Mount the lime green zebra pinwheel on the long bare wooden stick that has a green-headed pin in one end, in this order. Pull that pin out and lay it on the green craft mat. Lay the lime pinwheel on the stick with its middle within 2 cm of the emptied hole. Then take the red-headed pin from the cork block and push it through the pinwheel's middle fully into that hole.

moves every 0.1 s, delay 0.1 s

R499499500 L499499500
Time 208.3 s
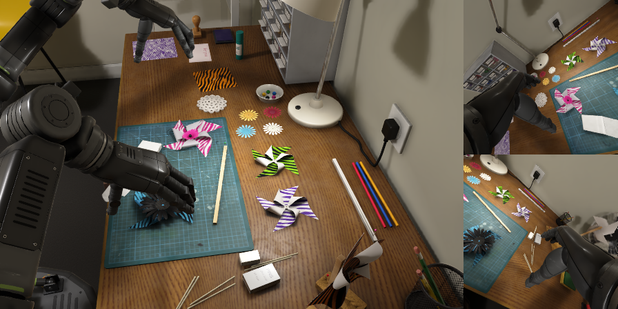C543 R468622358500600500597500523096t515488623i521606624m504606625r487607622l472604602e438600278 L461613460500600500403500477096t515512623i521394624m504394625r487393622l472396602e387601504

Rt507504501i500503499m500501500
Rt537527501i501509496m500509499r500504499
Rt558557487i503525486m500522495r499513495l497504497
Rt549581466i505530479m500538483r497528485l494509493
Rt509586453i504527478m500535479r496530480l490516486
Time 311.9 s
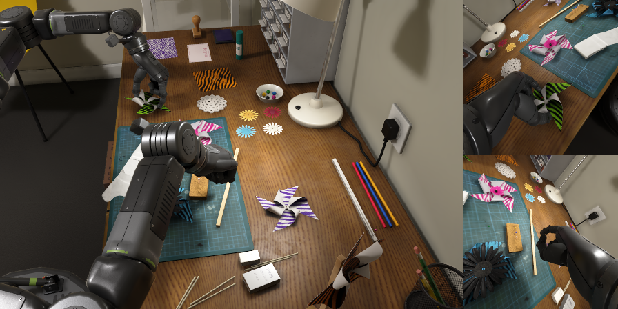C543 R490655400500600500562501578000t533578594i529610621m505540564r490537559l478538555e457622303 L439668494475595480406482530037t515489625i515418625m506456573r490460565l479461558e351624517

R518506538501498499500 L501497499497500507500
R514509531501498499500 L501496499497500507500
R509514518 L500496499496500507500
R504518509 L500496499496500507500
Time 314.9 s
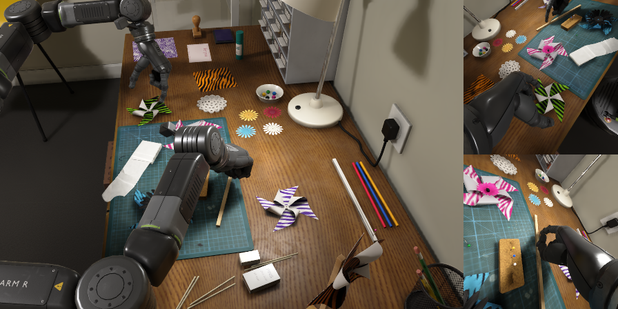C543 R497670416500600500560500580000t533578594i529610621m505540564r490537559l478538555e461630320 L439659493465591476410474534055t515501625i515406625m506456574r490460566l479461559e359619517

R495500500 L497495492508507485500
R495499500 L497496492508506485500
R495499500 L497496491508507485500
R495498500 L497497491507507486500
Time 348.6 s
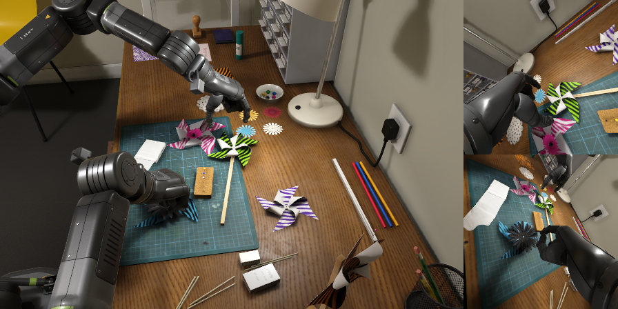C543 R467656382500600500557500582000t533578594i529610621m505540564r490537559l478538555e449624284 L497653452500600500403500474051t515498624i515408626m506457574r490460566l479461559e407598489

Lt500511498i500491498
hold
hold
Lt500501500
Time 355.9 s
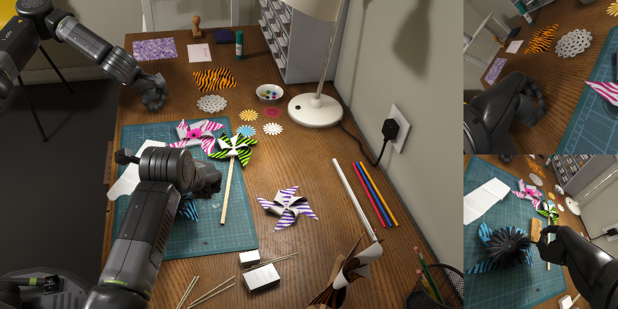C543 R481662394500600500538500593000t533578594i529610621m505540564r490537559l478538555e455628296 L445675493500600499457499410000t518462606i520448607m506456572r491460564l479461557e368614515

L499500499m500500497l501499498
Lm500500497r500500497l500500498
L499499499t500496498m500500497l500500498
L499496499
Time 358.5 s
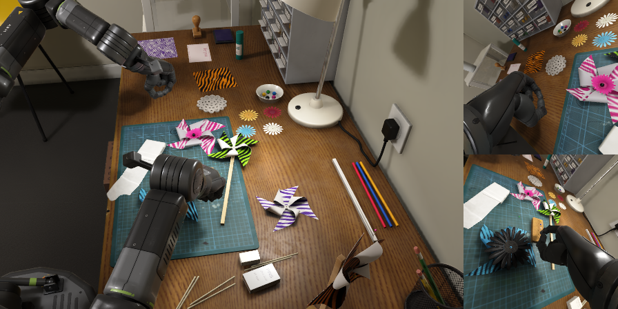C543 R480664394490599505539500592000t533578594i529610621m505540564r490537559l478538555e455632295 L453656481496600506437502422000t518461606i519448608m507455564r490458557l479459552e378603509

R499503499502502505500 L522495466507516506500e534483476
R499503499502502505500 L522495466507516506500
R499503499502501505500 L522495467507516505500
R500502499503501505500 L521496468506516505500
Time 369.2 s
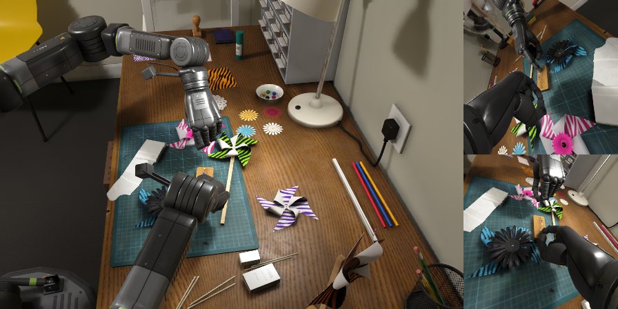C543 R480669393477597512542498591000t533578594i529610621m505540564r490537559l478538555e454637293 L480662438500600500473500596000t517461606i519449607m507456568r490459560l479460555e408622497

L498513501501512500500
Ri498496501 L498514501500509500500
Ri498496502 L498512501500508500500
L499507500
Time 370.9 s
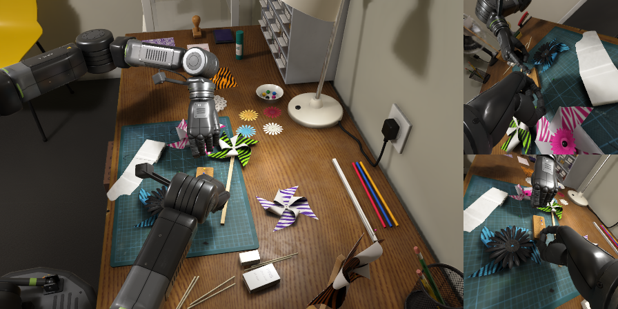C543 R480669393477597512542498591000t533578594i529610622m505540564r490537559l478538555e454637293 L479669438500599490495510599000t517461606i519449607m507456568r490459560l479460555e409630496

L499508501
L499506504499500500500
L499503506
L499500508
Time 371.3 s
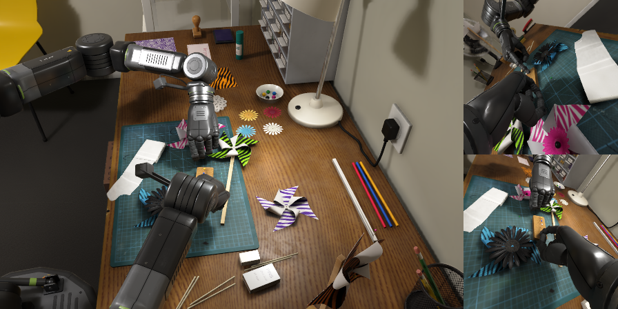C543 R480669393477597512542498591000t533578594i529610622m505540564r490537559l478538555e454636293 L478673438501599483495517598000t517461606i519449607m507456568r490459560l479460555e408633497

L499499508
L499499508
L499499508
L500498508
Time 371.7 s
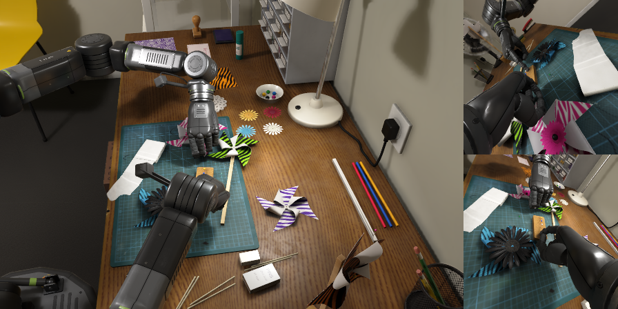C543 R480669393477597512542498591000t533578594i529610622m505540564r490537559l478538555e454636293 L478673441501599483495517598000t517461606i519449607m507456568r490459560l479460555e407633498

L500498508t500498499
Ri499497500 L499497505i500502499
L499494500
L499490495
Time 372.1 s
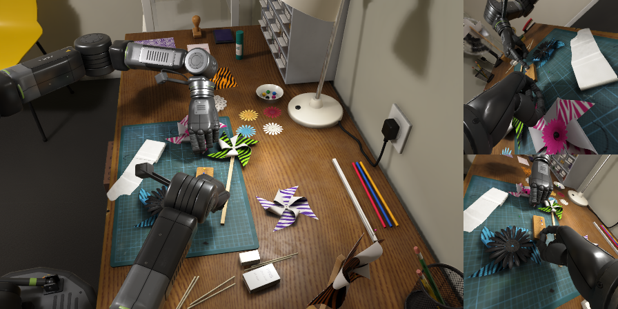C543 R480669393477597512542498591000t533578594i529610621m505540564r490537559l478538555e454636293 L478673444501599483495517598000t517461606i519449607m507456568r490459560l479460555e406634498

L499488494
L499490496
hold
Ri499497502
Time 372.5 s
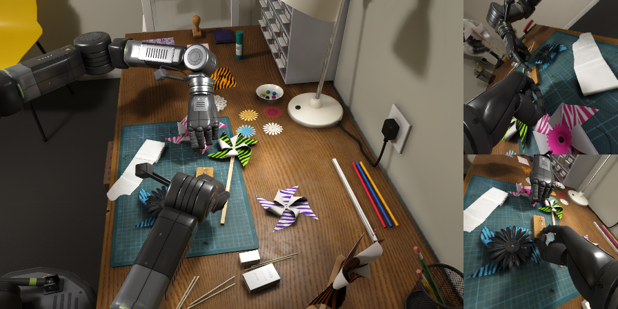C543 R480669393477597512542499591000t533578594i529610620m505540564r490537559l478538555e454636293 L478669443501599483495517598000t517461606i519449607m507456568r490459560l479460555e407632498

hold
Ri499496502
L500500501
L502500504
L505501506
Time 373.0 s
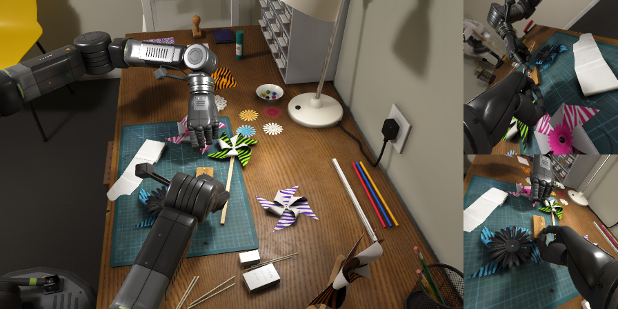C543 R480669393477597512542499591000t533578594i529610621m505540564r490537559l478538555e454636293 L478669443501599483495517598000t517461606i519449607m507456568r490459560l479460555e407632498

L506503507
Ri498496502 L505505507
L504506506e503500497
L503505506
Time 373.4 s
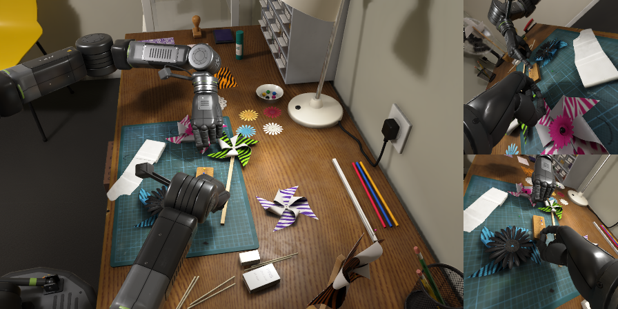C543 R480669393477597512542498591000t533578594i529610622m505540564r490537559l478538555e454636293 L480671446501599483495517598000t517461606i519449607m507456568r490459560l479460555e408633497

L502502505
Ri499497501 L502500506
L502499506
L502499505
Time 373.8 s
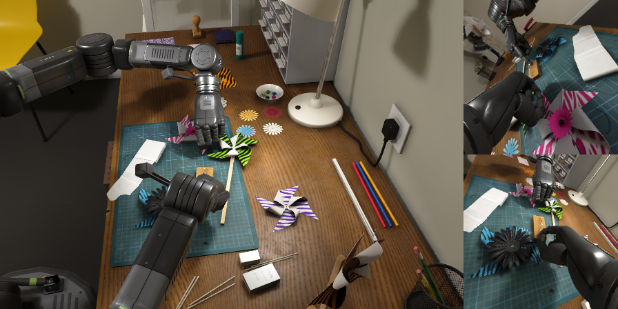C543 R480669393477597512542498591000t533578594i529610622m505540564r490537559l478538555e454636293 L482672448501599483495517598000t517461606i519449607m507456568r490459560l479460555e409633497

L499499501
Ri498497500 L498497496
L496494492
L497492490
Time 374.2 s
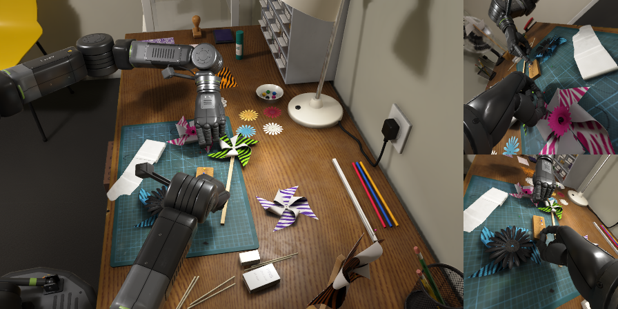C543 R480669393477597512542498591000t533578594i529610621m505540564r490537559l478538555e454636293 L482672448501599483495517598000t517461606i519449607m507456568r490459560l479460555e409633497

Ri498496501 L497492490
Ri499497502 L498493492
L498495495
hold
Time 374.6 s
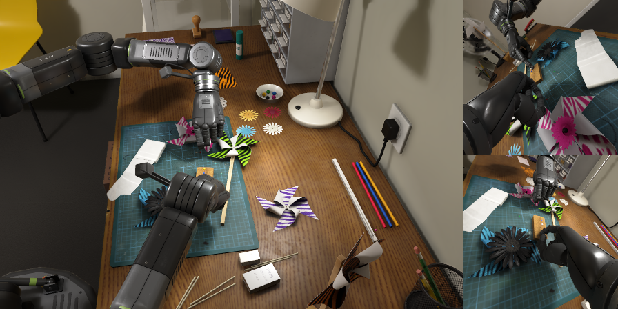C543 R480669393477597512542499591000t533578594i529610621m505540564r490537559l478538555e454636293 L481669445501599483495517598000t517461606i519449607m507456568r490459560l479460555e409632497

hold
L499499500501500500500
L499500498505499500500i500501500m500500501r500500501l500500501
L499502496510499500500t500502500i499496500m500500502r500500502l500500502
L500503495513499500500t500505501i499492501m500499504r500502503
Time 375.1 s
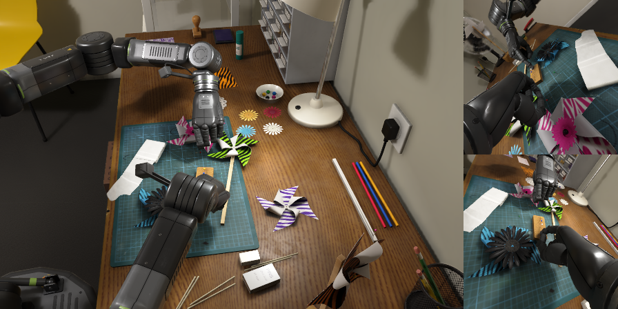C543 R480669393477597512542498591000t533578594i529610622m505540564r490537559l478538555e454636293 L481669445501599485494515599000t517461606i519449607m507456568r490459561l478460555e409631496

L499503496513499500500t501506501i499491501r500502504l500500502
L499502498509499500500m500500502
L499500499t500502500m499500502r500500502l500500502
Ri498496501 Lr500499501
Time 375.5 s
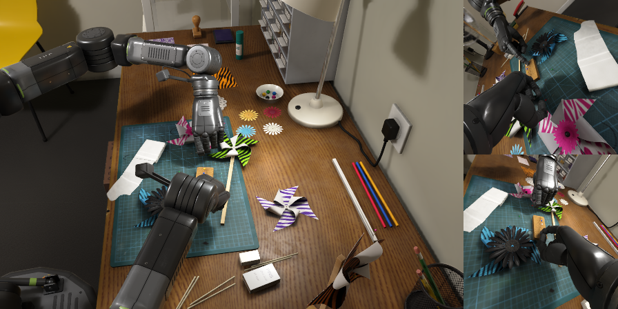C543 R480669393477597512542498591000t533578594i529610621m505540564r490537559l478538555e454636293 L481671444500600501493499600004t518466607i518440608m507456572r490461565l478460557e411628495

Lm500500502l501501502
hold
Lm500501501
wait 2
L499502500e500499499
L498505500499500500500e501501499
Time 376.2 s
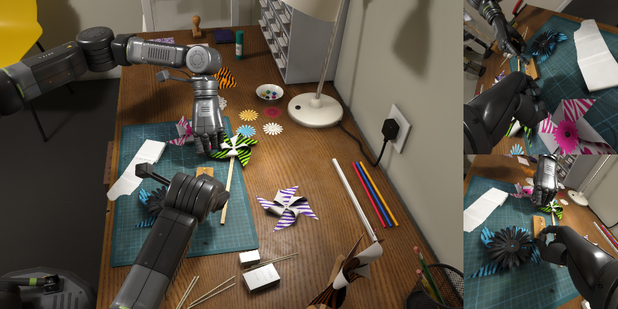C543 R480669393477597512542498591000t533578594i529610621m505540564r490537559l478538555e454636293 L481671444500600502493498600004t517467606i518439608m506457574r490460566l479461560e411627495

L498506499
L498506499499500500500
L499506500499500500500
L499505500
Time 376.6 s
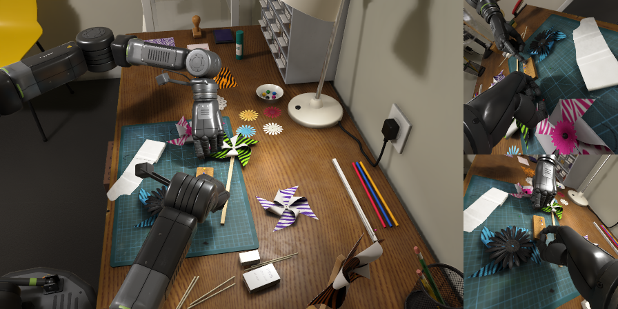C543 R480669393477597512542499591000t533578594i529610621m505540564r490537559l478538555e454636293 L481673444500600501493499600004t517467606i518439608m506457574r490460566l479461560e410628495

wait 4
Ri499496502
hold
hold
Lt500495500i500505500
hold
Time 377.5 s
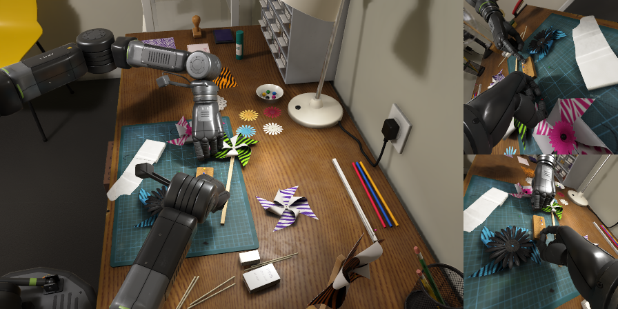C543 R480669393477597512542498591000t533578594i529610622m505540564r490537559l478538555e454636293 L481674443500600500493500600004t517467606i518439608m506457574r490460566l479461560e410629495

Ri499497501
Li500505500
Li501505500
Lt500499500
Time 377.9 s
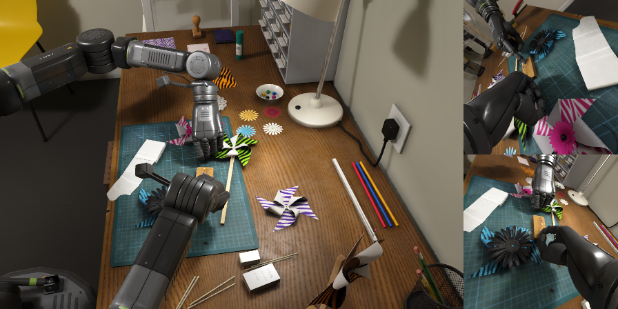C543 R480669393477597512542498591000t533578594i529610621m505540564r490537559l478538555e454636293 L481674443500600500493500600000t517462606i519444608m506457574r490460566l479461560e410629495

Lt500497500i500504500
Ri498496501 Lt500496500
Lt500500499i500501500
Lt501498498i501503498m500500499r500500499l500500499
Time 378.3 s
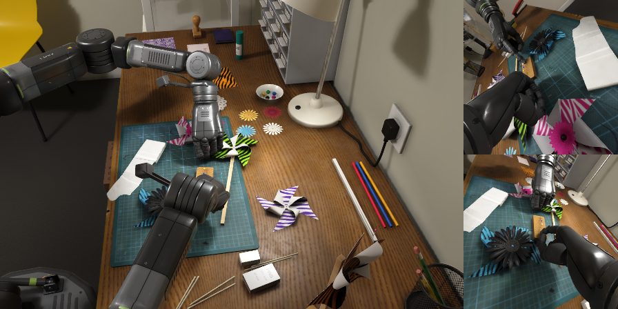C543 R480669393477597512542498591000t533578594i529610621m505540564r490537559l478538555e454636293 L480674443500600500493500600000t517461607i519447608m506457574r490460566l479461560e410629495

Lt501497497i501504497m500500497r500500497l500500497
hold
Lm500500497r500500497l501500497
Lm500500497r500500497l501499497
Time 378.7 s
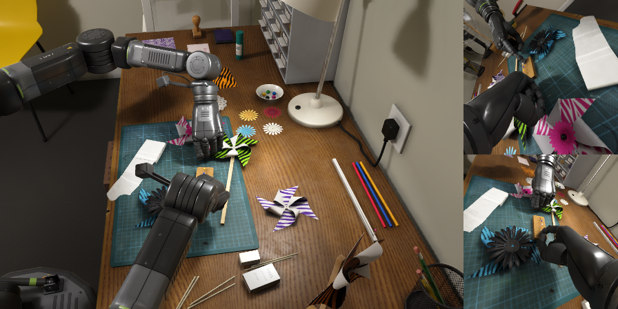C543 R480669393477597512542498591000t533578594i529610621m505540564r490537559l478538555e454636293 L481674443500600500493500600000t518461606i519447607m506457571r491460564l479461557e410629495

Lm500500497
Lm500500497r500500497l500500498
Lm500500497l500499498
hold
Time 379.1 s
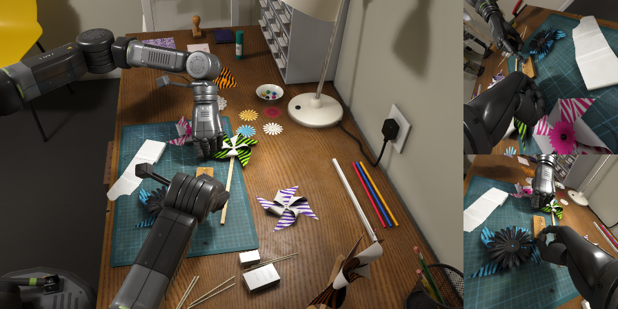C543 R480669393477597512542498591000t533578594i529610621m505540564r490537559l478538555e454636293 L481674443500600500493500600000t518461606i519447607m506457568r491460560l479460554e410629495

Ri499496502 Lm500499498r499499499l500499499
hold
L499499501
L499496501r500499499
L499493500
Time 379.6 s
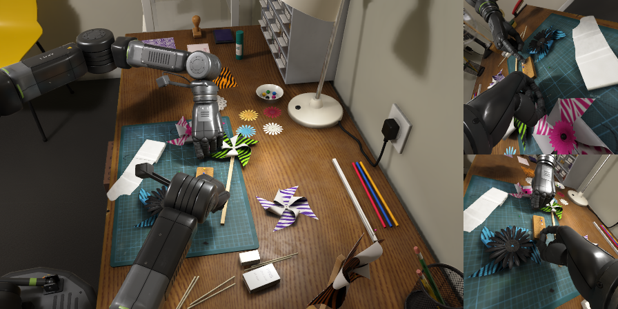C543 R480669393477597512542498591000t533578594i529610622m505540564r490537559l478538555e454636293 L480674444500600500493500600000t518461606i519447607m506456565r490459558l479459553e410629495

L499490499
L498489499
L498489499
Ri498497501 L498490500
